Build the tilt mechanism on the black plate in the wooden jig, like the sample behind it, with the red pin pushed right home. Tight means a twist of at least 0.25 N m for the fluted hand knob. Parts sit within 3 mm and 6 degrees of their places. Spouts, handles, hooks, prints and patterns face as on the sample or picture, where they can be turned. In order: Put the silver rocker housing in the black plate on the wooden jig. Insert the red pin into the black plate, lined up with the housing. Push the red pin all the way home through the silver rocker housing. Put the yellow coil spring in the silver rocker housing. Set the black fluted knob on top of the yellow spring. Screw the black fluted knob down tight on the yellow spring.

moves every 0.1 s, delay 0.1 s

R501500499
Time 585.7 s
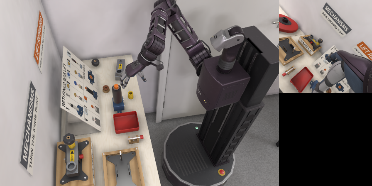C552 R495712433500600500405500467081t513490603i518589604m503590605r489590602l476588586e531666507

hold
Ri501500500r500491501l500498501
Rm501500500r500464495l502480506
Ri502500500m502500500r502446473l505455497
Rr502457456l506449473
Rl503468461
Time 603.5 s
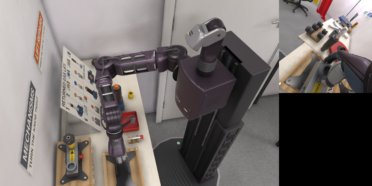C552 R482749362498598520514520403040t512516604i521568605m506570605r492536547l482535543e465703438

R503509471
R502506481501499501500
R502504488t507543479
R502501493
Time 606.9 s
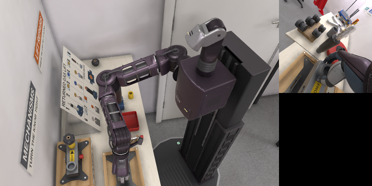C552 R484756351490597522506522403040t514516604i521568605m506569605r492536547l482535543e468705428

R502503500
R501504500
R501503500
R501503500
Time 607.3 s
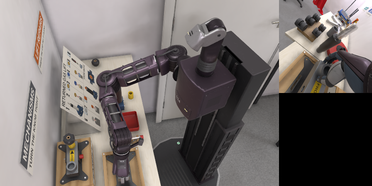C552 R484759351490597521505522403040t514516604i521568605m506569605r492536547l482535543e468706428

R502503500
R502503499
R502502499
hold
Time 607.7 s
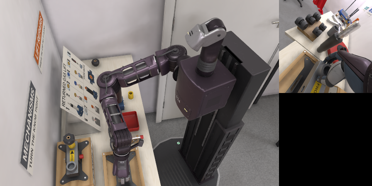C552 R484760350490597521505522403040t514516604i521568605m506569605r492536547l482535543e468707428

R501499500
hold
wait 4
R502499500
R502501500
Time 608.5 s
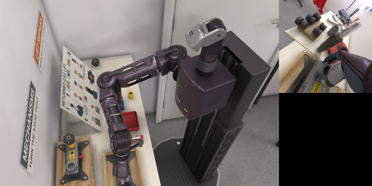C552 R484761351490597521505522403040t514516604i521568605m506569605r492536547l482535543e468708428

R502502500
R501503499
R501503499
R501503500
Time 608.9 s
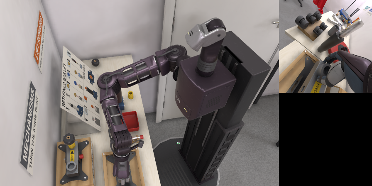C552 R484763350490597521506522403040t514516604i521568605m506569605r492536547l482535543e469709428

R501502500
R501502500501500501500
R502503499
R502504499
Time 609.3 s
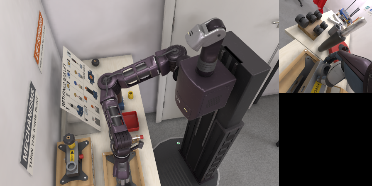C552 R484764350489597521505522403040t514516604i521568605m506569605r492536547l482535543e469710428

R502504500
R501504500
R501504500
R501503500
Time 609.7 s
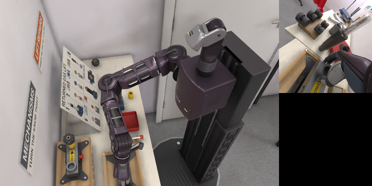C552 R484767350489597521505522403040t514516604i521568605m506569605r492536547l482535543e469711428

R502503500
R502504500
R502505499
R501504499
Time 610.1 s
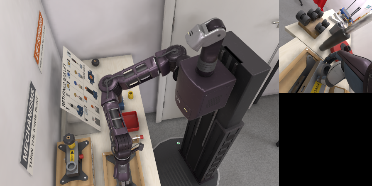C552 R484769350489597521505522403040t514516604i521568605m506569605r492536547l482535543e470713428

R501504500
R501504500
R501504500
R502504500
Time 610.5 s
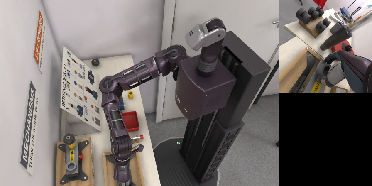C552 R484772350489597521505522403040t514516604i521568605m506569605r492536547l482535543e470714428

R502504500
R502504499
R501504499e501501499
R501504500e500499499
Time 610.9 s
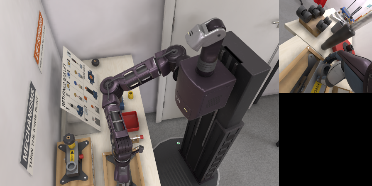C552 R484775350489597521506522403040t514516604i521568605m506569605r492536547l482535543e471716428

R501503500e500499500
R501503500e501501499
R502504499e501501499
R502504499
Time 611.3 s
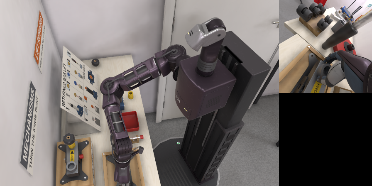C552 R484777350489597521505522403040t514516604i521568605m506569605r492536547l482535543e471716428

R501504500
R501504500
R501504500
R502504500
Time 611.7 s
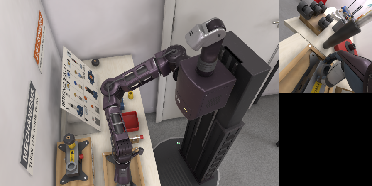C552 R484780350489597521505522403040t514516604i521568605m506569605r492536547l482535543e472718427

R502504500
R501504500
R501498500
hold
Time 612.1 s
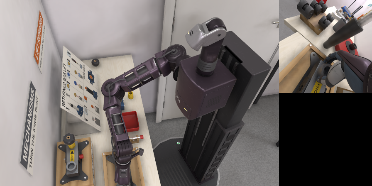C552 R484780351489597521506522403040t513516604i521568605m506569605r492536547l482535543e472718427

R501498499
hold
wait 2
R502500500500500500500t504537486i497480496m499480495
Rt501515497i499492499m500492499
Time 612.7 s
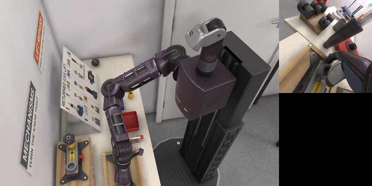C552 R484780350489597521505521402041t513516604i520568605m506570605r492536547l482535543e472718427

Rt500499500i500501500m500501500
Rt500497500i501503500m500503500
Rt500496499i501505500m500505500
Rt500485499i500512500m500512500r500500502l500500501
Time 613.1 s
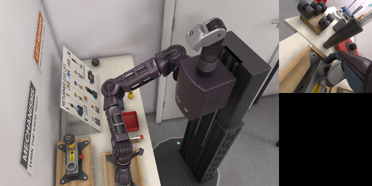C552 R484780351489597521506522403047t513512604i521571605m506573605r492536547l482535543e472718427

Rt500488500i499508500m500508500r500498505l501498504
Rt500493500i499500500m499501500r500499503l500499503
Rt500501500m499494500r500498505l500498505
Rr500499504l500499503
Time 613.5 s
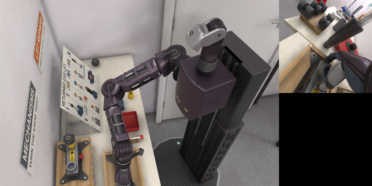C552 R484780351489597521505522403061t513503604i520575605m505576606r492534552l482533548e472718427

Rr500499504l501499503
hold
hold
Rl500500501
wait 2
R501489500
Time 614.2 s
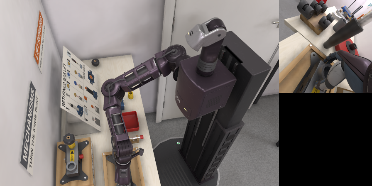C552 R484780351489597521505522403059t513504604i520575605m505575606r492534555l482532550e472718427

R501478502t500507501i500495500m500494500
R503475514498499499500t500513501i500488500m500488500
R505480530496498498500t500512500m500488500
R507488546495497498500t500509500i500488500m500494500
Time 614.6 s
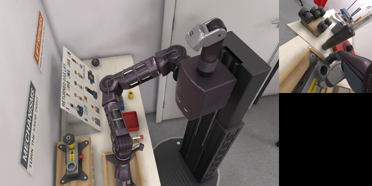C552 R485772355490598518507518402046t513514605i521568606m504576607r492534555l482532550e469715434

R509499558496497497500t500501500i499497500m501492498
R511506564496497496500t501513497i499495499m503471497r500500498l500501498
R512511568497497496500t502528490i498489497m505450499l501500498e505501568
R513515571498497495500t504538482i498482494m508432505r500500497l501500498
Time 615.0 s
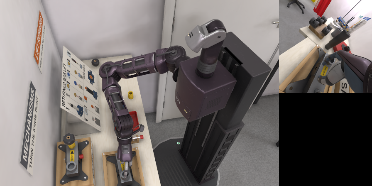C552 R489771377493600505512506401046t514535600i519554604m494633575r492534554l482533548e468715459

R512519572499496495500t503526486m510424519l501500498
R509519563498496496500t502512494i499491497m506430508r500500498l500500498
R507515547497497497500t501505499i499489497m500477495r500500498l500500498
R506514532498498497500t498475510i502508503m501506505r500500503l500500503
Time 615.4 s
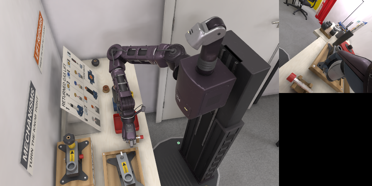C552 R492778403498600501516501401000t515545596i518550603m504547599r492534551l482533546e477714485

R505512522499498498500t498475509i502508502m501508505r500499503l500500502
R503511514499499499500m501509505r500500502
R502510508r500500501l500500501
R501506502
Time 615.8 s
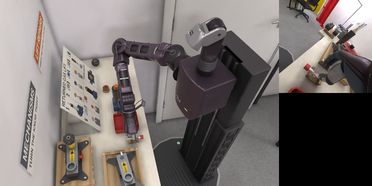C552 R494782408500600500517500402024t513521604i520558605m505558605r492533554l482533549e480714491

Rl500500501
R501501499r499501501l500500501
hold
hold
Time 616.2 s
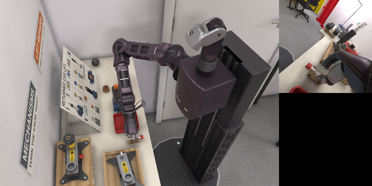C552 R494783408500600500517500402025t513521604i520558605m505558605r491534556l482533550e480714491

hold
hold
hold
R500500499
R500500498
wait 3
R499505499
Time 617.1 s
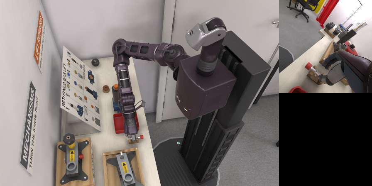C552 R493783407500600500517500402025t513521604i520558605m505558605r491534556l482533550e480714491

R498511499500501499500
R499514499
R500513499
R500511499
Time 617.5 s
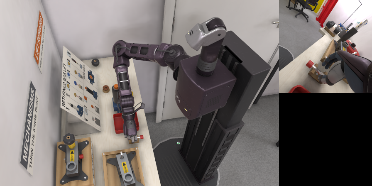C552 R493788407501600500517500401025t513521604i520558605m505558605r491534556l482533550e480716490

R500509499
R501505499
hold
hold
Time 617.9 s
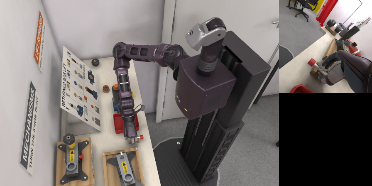C552 R493790407501600500517500401025t513521604i520558605m505558605r491534556l482533550e480718489

hold
hold
R500500500
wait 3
Rt500505500i500496501m500495500
hold
Ri500496500m500494500
R501500499t500504500i500493500m500494500
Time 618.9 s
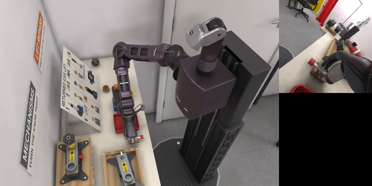C552 R492790407501600500517500401017t513525604i520555606m505553606r491534556l482533550e480718489

Rt500504500m500494500
Rt500504500i500494500m500494500
Rt500504500i500493499m500494499
Rt500499500i500493500m500499499
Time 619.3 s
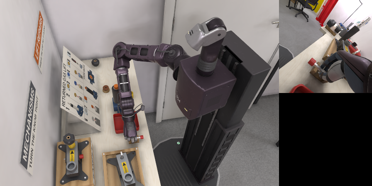C552 R493790407501600500517500401008t513528605i520548606m506547606r491534556l482533550e481718489

Rt500502499i499498499m500497498
Rt501511497i498496498m499494498r500500499l500500499
Rt502519493i498493496m499491496r500500497l500500498
Rt502523491i498490496m499489495l501500498
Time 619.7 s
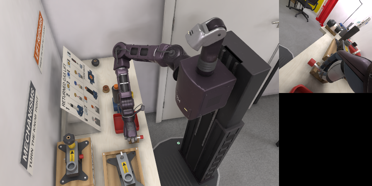C552 R493790407501600500517500401006t513529604i520547606m505547606r491534554l482533549e480718489

R501496500t502521491m499489494l501500498
R501490499i497490496r500500498l501501498
R501483495i497489495m499488494r500500498
R503479487t502520492r500500498l500500498
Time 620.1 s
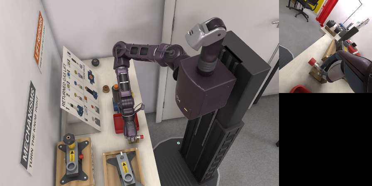C552 R493786406500600500516500401005t513529604i519547606m504546605r491534551l482534547e480716489

R505481474500500499500
R508489459m501490495r500500498l500500498e484509465
R510496449500500498500
R511501446
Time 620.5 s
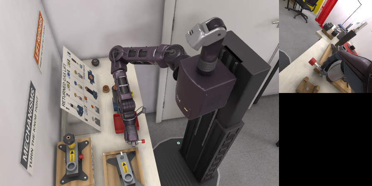C552 R495782392502600500517500401005t513529604i519547605m506546606r492534550l482534545e475720476

R509503449500499498500t501521492r500501498l500501498
R508504454
R506504464
R505504473
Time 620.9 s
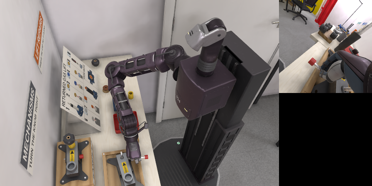C552 R498783373504600500518500402005t513529604i519546605m506546606r492535548l482534543e472725458

R503503481500500499500
R502502488r500501499l500501500
R501501492
hold
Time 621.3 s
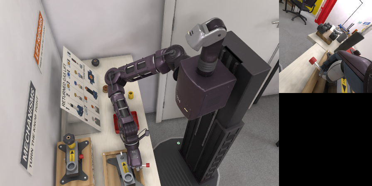C552 R499784367505600500517499402005t515529605i519547605m506545605r492535547l481535543e473727452

hold
hold
Rt498521491m499492496r500501500
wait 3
R505499501
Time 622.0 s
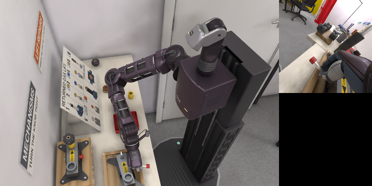C552 R499785367505600500517499402005t515529604i519547605m506544605r492536547l481535543e473727452

R509498504
R509497515500500501500t498521491i499490496
R504497526
R498497537500500501500
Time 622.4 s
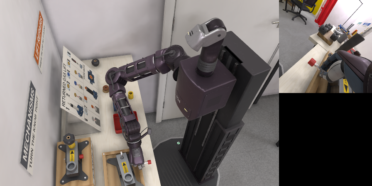C552 R501783375504600500517499402005t511530604i521546605m507547606r492536547l481535543e473727458

R494497544500500501500t502520492i498492497m497488494e502486544
R491497546500500502500e504482547
R488498545m498486493e507481545
R487499543500500502500e509480543
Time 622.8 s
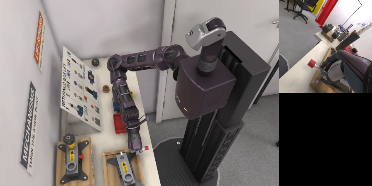C552 R498783392502600500517499401005t510530604i521546605m502547606r492536547l481535543e475721476

R487499540
R490503531501500501500t504520492i497490496m503489494
R493507521
R496509511
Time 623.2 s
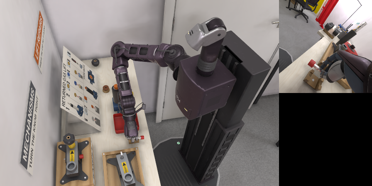C552 R493784405500600500517500401005t511529604i520546605m504546606r492536547l481535543e479715489

R499508504
R500505501
R501502500
hold
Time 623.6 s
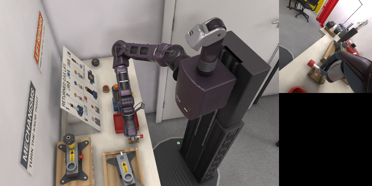C552 R493786407500600500517500401005t512529604i520546605m505546606r492536547l481535543e480715489

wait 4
R500501499
R500503499
R501504499
R501504499
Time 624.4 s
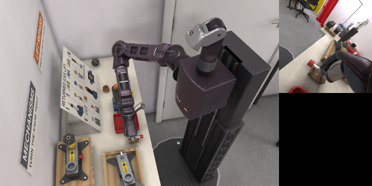C552 R493787407500600500517500401005t512529604i520546605m505546606r492536547l481535543e480716489

R501504499
R500504500t504521492
R500504500
R501504499
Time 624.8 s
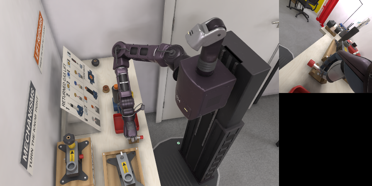C552 R493789407500600500517500401005t512529604i520546605m505546606r492536547l481535543e480717489

hold
R501501499
hold
hold
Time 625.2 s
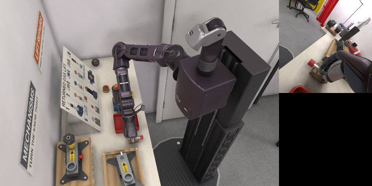C552 R493790407500600500517500401005t512529604i520546605m505546606r492536547l481535543e480717488

Rt502511497i499495498m500494497
Rt500499500i500499500m500499500
Rt500498500i500502500m500502500
Rt500497500i500504500m500504500
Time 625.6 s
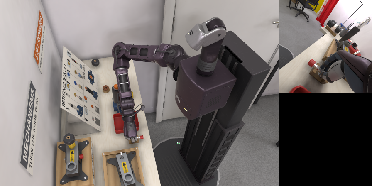C552 R493790407500600500517500401008t512527605i520547606m505547607r492536547l481535543e480717488

Rt500491500i501512500m500513499r500500501l500500501
Rt500492500i500510500m500511499r500500503l501498504
Rt500496500m500507499r500499503l500499503
Rt501501500m500501500r500498505l501498504
